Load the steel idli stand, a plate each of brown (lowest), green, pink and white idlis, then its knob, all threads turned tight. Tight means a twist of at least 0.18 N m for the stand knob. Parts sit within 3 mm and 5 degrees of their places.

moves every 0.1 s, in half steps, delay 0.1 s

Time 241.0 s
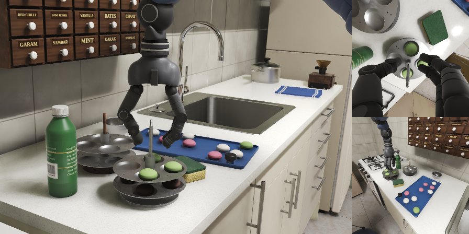C515 R492567466500600499599500511042t500467676i515532678m485531678e554438544

R511510607503464500500e563530565
R515510605501464501500e564532563
R524512605501464501500e568534562
R533512603501464501500e574538561
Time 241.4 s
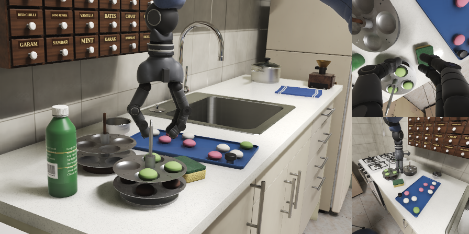C515 R495569488500600499593501537043t500467676i515532678m485532678e568444557

R544514597503464500500e578544563
R554514592503464500500e582548561
R566514585503464500500e589554562
R575512578503464500500e599562563
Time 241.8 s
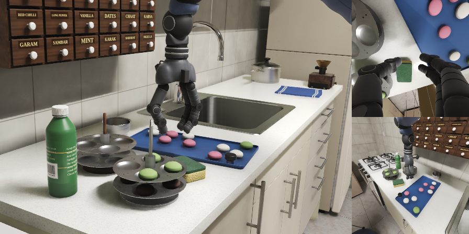C515 R504573509500600499580501559043t500467676i515532678m485532678e585453571

R586512569503464500500e602576560
R586512559503464500500e599586555
R570508539503472500500e577572540
R551504522501482499500e551554524
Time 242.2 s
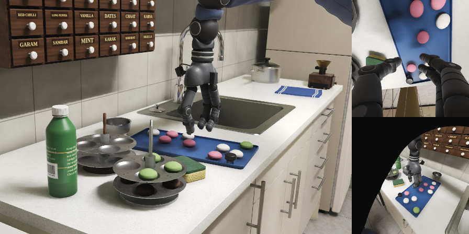C515 R521576523499600499563502578043t500467676i515532678m485532678e607468583

R539502514503486497500
R537502512503486497500e536534514
R540502515503486500500e543524509
R538502515501488499500e546512509
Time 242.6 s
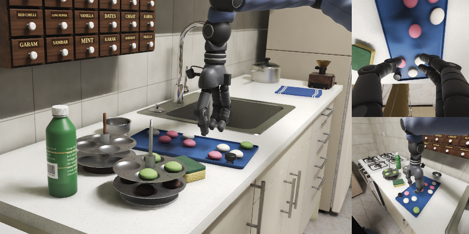C515 R529577527499600500554501584043t500467676i515532678m485532678e617478587

R536502514501488499500e543506506
R533502511501490499500e538510505
R533502511500490500500e541510502
R533502511500488500500e545510503
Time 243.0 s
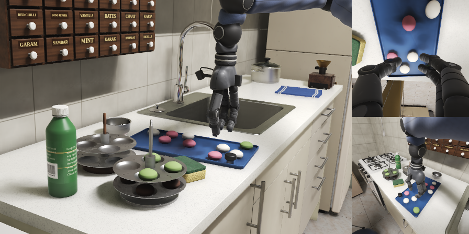C515 R537578530499600500547501588043t500467676i515532678m485532678e625479588

R533502511500488500500e543506501
R533504511501488499500e541496499
R537504512501488499500e546472491
R542506514500488500500e553448480
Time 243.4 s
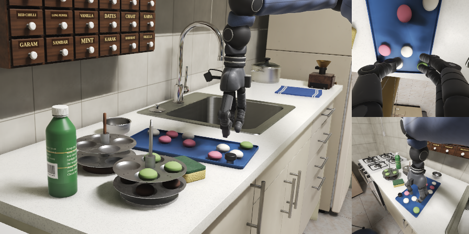C515 R544579533500600500539501592043t500467676i515532678m485532678e634479588

R545506516500488500500e558430474
R546506518501488501500e557438473
R543512518501490501500e550442472
R540518515500494500500e538438470
